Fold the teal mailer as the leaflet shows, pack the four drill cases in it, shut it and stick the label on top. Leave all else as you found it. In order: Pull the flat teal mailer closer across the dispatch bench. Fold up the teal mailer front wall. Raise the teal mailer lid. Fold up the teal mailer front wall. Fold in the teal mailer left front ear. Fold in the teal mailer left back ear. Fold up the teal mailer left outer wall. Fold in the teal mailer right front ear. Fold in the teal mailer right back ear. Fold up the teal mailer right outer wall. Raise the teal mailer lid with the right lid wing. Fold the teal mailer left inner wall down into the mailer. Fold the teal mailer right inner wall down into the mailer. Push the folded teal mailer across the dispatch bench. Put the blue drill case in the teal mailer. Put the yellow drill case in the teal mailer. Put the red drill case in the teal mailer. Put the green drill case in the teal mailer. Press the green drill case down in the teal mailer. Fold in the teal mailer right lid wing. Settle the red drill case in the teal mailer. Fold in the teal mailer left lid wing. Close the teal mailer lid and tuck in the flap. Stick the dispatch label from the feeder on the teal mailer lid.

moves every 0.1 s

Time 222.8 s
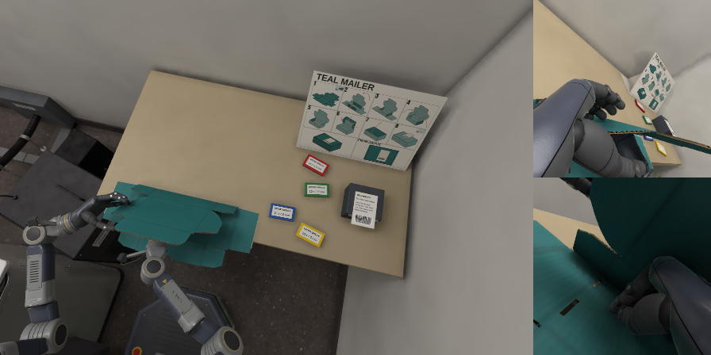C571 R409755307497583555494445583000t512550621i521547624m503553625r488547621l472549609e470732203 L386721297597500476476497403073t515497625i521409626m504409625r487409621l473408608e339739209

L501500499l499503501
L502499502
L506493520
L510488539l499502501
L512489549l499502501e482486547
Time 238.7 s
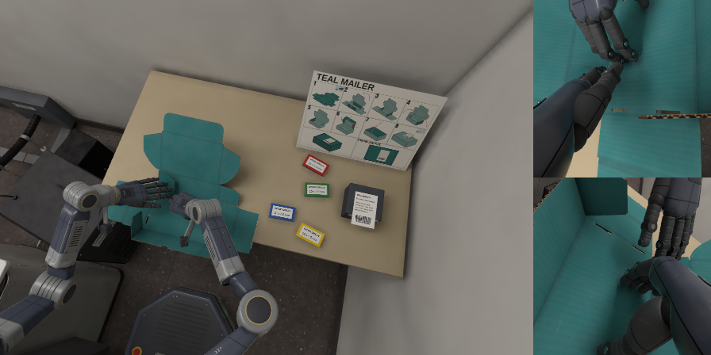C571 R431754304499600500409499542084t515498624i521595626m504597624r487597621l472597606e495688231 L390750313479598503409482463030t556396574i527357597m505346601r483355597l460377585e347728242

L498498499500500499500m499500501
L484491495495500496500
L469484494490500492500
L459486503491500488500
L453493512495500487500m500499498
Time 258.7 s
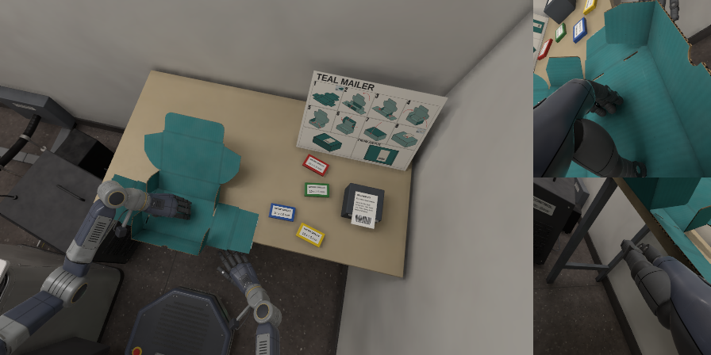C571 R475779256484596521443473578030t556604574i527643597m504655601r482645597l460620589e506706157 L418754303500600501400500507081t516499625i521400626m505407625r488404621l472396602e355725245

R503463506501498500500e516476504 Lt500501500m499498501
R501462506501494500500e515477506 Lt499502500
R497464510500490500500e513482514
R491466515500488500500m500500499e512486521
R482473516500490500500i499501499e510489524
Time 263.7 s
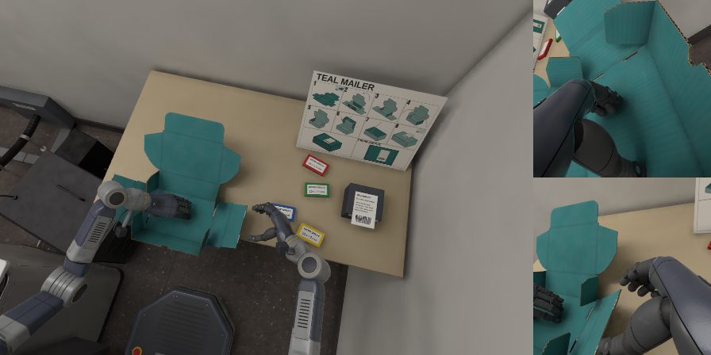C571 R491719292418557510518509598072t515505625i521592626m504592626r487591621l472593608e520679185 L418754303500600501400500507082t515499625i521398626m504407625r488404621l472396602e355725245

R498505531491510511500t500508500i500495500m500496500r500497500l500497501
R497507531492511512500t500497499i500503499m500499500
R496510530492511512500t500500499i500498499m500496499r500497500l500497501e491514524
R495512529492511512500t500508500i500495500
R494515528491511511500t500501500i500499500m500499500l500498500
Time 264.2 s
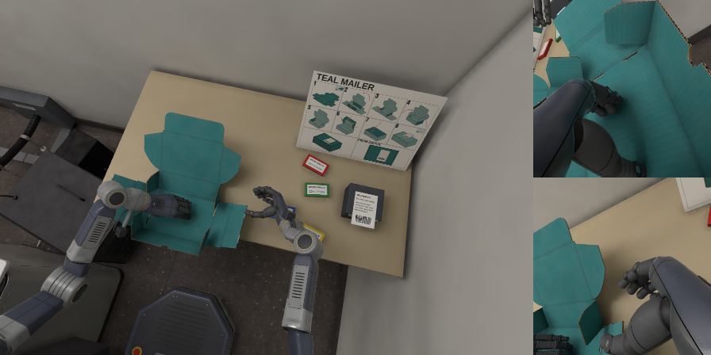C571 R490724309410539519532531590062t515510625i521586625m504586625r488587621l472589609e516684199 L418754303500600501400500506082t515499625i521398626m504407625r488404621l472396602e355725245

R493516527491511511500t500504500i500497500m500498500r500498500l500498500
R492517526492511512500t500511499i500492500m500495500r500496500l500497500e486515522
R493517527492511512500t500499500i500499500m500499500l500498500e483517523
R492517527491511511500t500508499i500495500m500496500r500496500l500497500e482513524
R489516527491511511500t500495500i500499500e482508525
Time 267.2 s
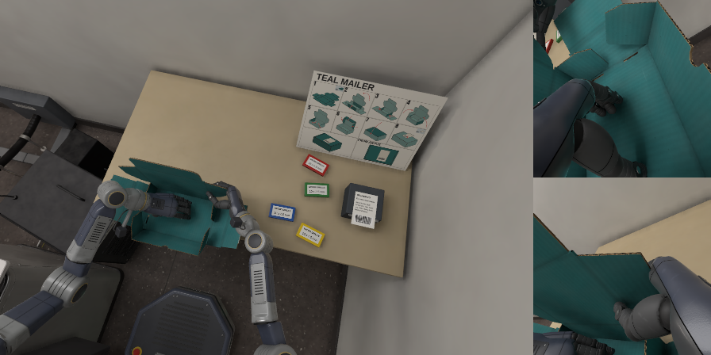C571 R454725314409534523525501597000t517549618i522560624m504560625r488561622l472562609e505706200 L418754303501600501400501506082t516500625i521398626m504407624r488404621l472396602e355725244

R496504500t504526483i498478491m501485494r500495498l501498500
R496506499
R496506499
R496507499t501528482r500497499l500498499
hold
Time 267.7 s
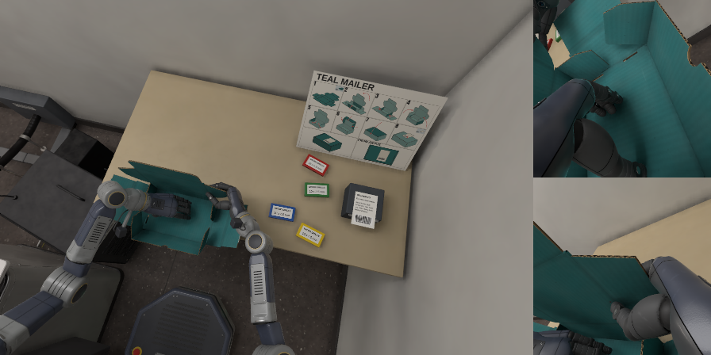C571 R454727314409534524525500597000t521547619i529558624m505559625r487560621l473560609e505707200 L418754303500600501400500506082t515500625i521398626m504408625r488404621l472396602e355725244

L497510498
Rt500529481i490479489l501499500
hold
L496502498
L495481497
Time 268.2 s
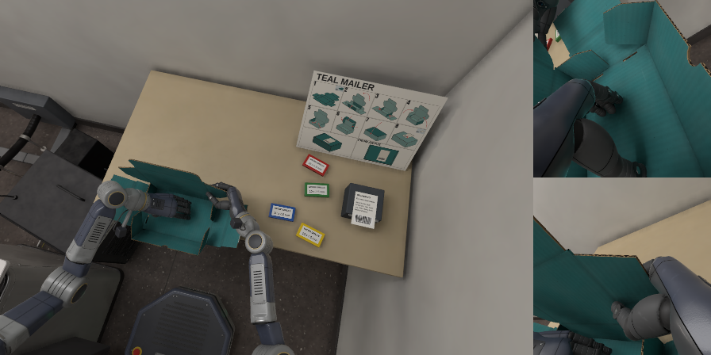C571 R454726315409534524525500597000t520548619i525559624m505559625r487560621l474559609e505707200 L418754302500600501400500506083t515500625i521398626m504406625r488404621l472396602e355725245

L491460496499500500500t500496500i500502500m500501500r500501500
L482451498500499498500t501487501i500507502m500504500
L471459499500498496500t500500499i500501500m500501500r500502500l500501500
Ri494476488m500485492r501498500l501500500 L459471501499497495500t500502499i500504499m500502500r500504500l500507504
L451480503499496494500t500501499i500506499m500504500r500506500l500508504
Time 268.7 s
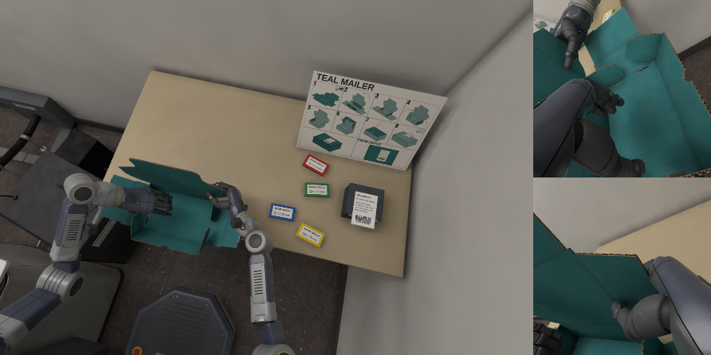C571 R454726315409534524525499597000t520548619i525560624m504559625r487560621l474559609e505707200 L405733302505600501400505503076t515497624i521403627m504407625r488406621l472398604e351723247

L448484503500495494500t500498500i500506498r500505500
Rr501497499l498500500 L448485503500496494500t500495500i500508499m500505500r500505500l501508503
L448485504499496494500t500492500i500501500m500502500r500504500l501508503
L448486503500495493500t501480499i500506501m500505500r500504500l500508502e472499500
L449490502501495490500t500496500i500505500m500505500r500505500l500507501e463501495
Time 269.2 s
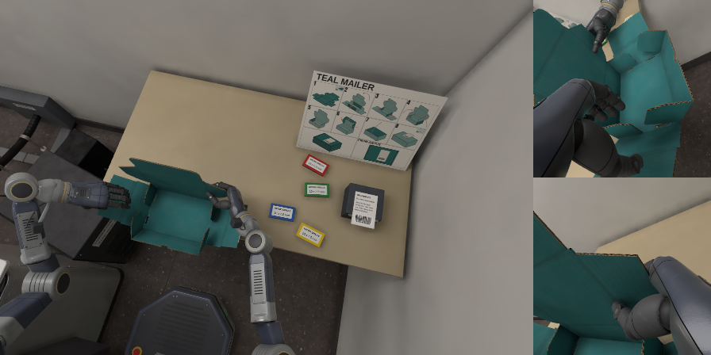C571 R454726315409534524525499597000t519548619i524560624m504559625r488559622l473559609e505707200 L377724304518598502402518494058t515486624i521412626m504414625r488414621l473412609e340725246

Rt500528481i496476488r500498500l500499500 L451495501501495487500t500498500i500510500m500505500r500505500l500505500e464503488
L457501500501494485500i500503500m500505500r500505500l500504500e472506483
L463506498502494484500t500498500i500505500m500505500r500505500l500504500e484509481
Ri500478490m501484492r500497499l501498500 L467508498502494483500t500497500i500505500m500505500r500505500l500504500e493509482
L470514499502494483500t500497500i500505500m500505500r500505500l500504500
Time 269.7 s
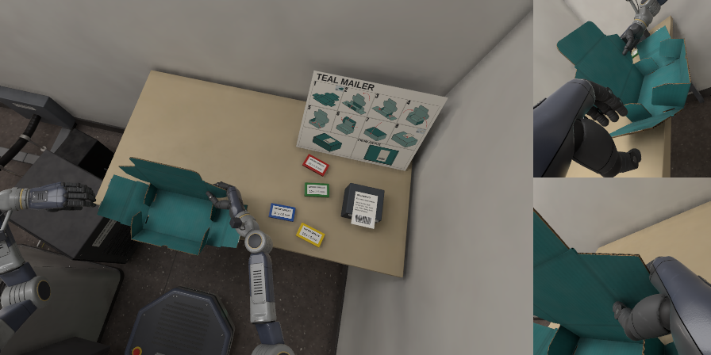C571 R454726315409534524525499597000t518549619i518560624m503559625r488560622l473559609e505707200 L355725304545589509412546485045t515482624i521423626m504422625r488422621l472420609e327729237

L476527499502495485500t500495499i500504499m500502499r500504500l500504500
Ri503480492l500499500 L484539499503496487500t500488498i500507499m500503499r500501500l500501500
L494546499503497489500t500501500i501500500m500501500
Ri503479491m503484491l499499500 L506539497502498492500t500506501i500496501m500498501r500498500l500498500
L522516494501499496500i500495500
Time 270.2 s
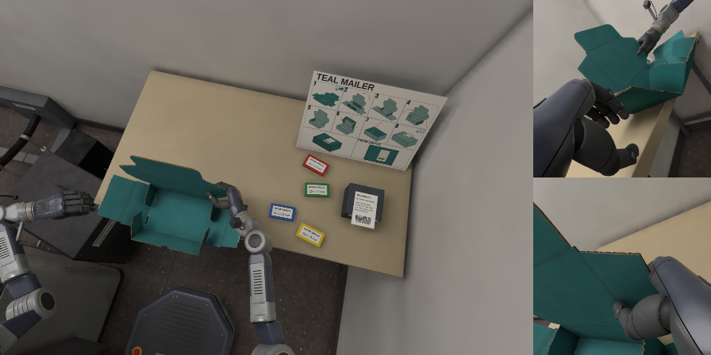C571 R454726315409534524525499597000t518549618i517560624m503559625r488559622l472558609e505707200 L350744304564575516427566482038t515479624i521426626m504425625r488424621l472422609e330733228

R497508498 L531493492t500508501i500494500m500494500r500495500l500495500
L531478491
L529472491t500504500m500497500
Rt500527482m500484492 L531473491
L534477491
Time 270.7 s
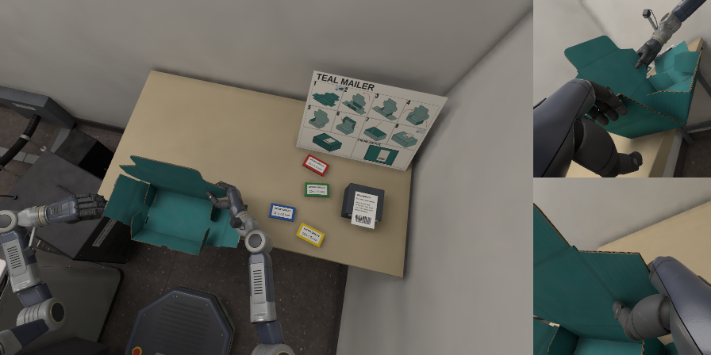C571 R454726315409534524525499597000t518549619i517560624m505559625r488559622l472557609e505707200 L365735300564575517428567482052t515487625i521420626m504420625r488420621l472417609e336737221

L537482490
L535488490498500499500t500504500i500495500m500496500r500495500l500496500
L526495491493500499500i500493500
Rt499527482i503478490m499484492r500499500 L517501492488499498500t500505500i500491500m500495500r500495500l500495500
L511504493485499498500t500507500i500488499m500493500r500493500l500494499
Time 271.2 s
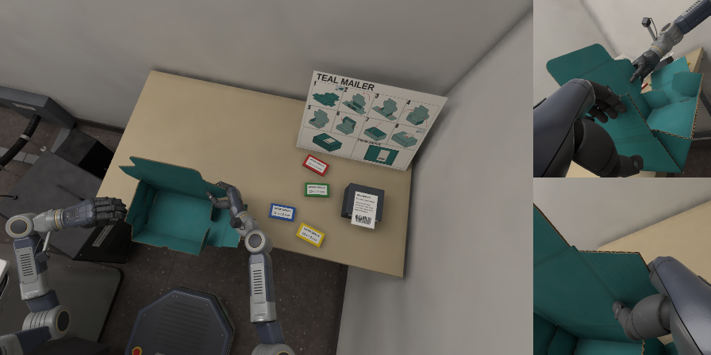C571 R454726315409534524525499597000t518549619i516560624m505559625r488559622l472557609e505707200 L383729294565575509429565474061t515491625i521415626m504415625r488415621l472412609e340738217

L511507492484498500500r500495500
L516511490486495504500t500510500i500486499m500491500r500491500l500493497
L518513488490491507500t500506500i500490499m500495500r500495500l500496498
L517512488494487508500t500507500i500489499m500493500r500493500l500494497
L513509490497487506500
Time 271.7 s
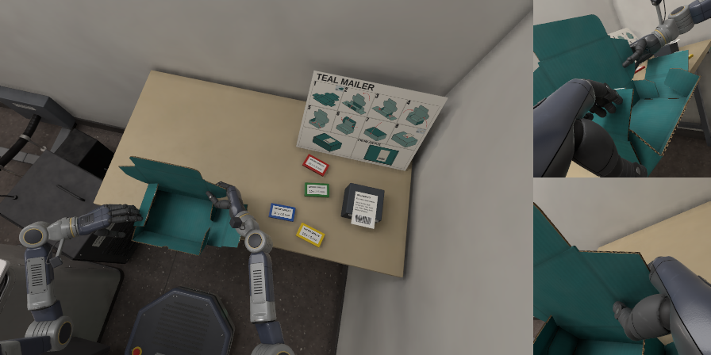C571 R454726315409534524525499597000t518549619i516560624m504559625r488559622l472557609e505707200 L391734289559581500430552451086t515502625i521397624m504405625r488404622l473407608e342739209

L506505495499493503500i501500500
Li500506501m500497500
Rt498527481m501484491r500498500l501500500 Li500506501m501497500
hold
L501501499500499500500
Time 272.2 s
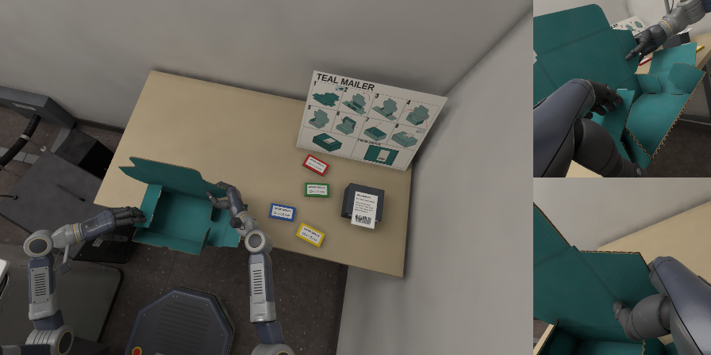C571 R454726315409534524525499597000t518549618i517560624m505559625r488559622l472558609e505707200 L393736288557582504432550446089t515505625i521401625m504402625r488401622l473405607e343740205

L505503497500492499500m500498500
Rt498527482i503477489r500497499l500498500 L509504495500486498500m500498500
L510505494500483497500
L509504496499484497500m500499501
Ri498478490l499501500 L508502506499490498500
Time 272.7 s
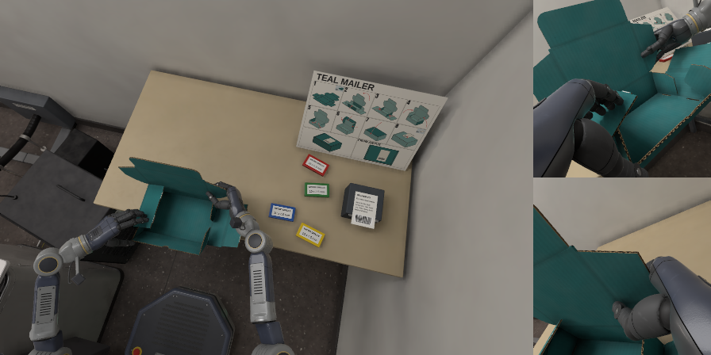C571 R454726315409534524525499597000t519549619i522560624m505559625r488559622l473557610e505707200 L397737286558579517450552431090t515505625i521402625m504399625r488401622l473405607e345739190

L506501515499495500500m499500501r500499500l499496498
Ri495481491l500500499 L504500520499497501500m499501500
Ri490484493l501498499 L505500520499497502500
L506502515498497508500m500502500
Ri496479490l502498500 L506504510498498514500
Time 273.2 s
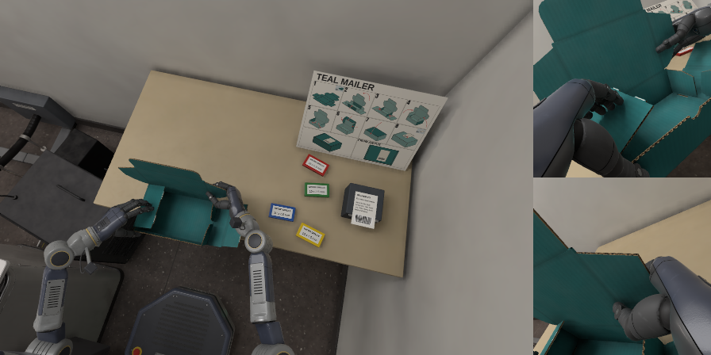C571 R454726315409534524525499597000t517549619i522560625m505559625r487559623l472558609e505707200 L400737295553583520453548426091t516506624i521401625m504400625r488400622l473404607e343740199

L506504506498498517500
L505504503498497518500t498498500
Ri491482491l501498499 L504505502498497518500
L503505502498498516500m500501500
Rt497529480i492480490 L501503501498499510500t498497500
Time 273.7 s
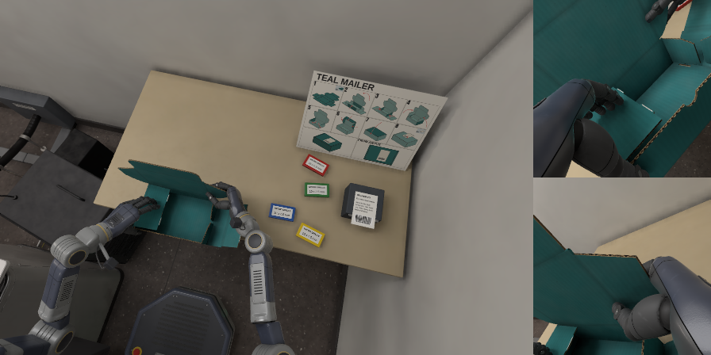C571 R454726315409534524525500597000t518548619i525559624m505559624r488559623l474558609e505707200 L402739297523596518444528422091t516507624i521401625m504401625r488400622l473404607e343739211

Rl501500500 L500501500t498496501
hold
hold
hold
L502504501499500508500m500502501
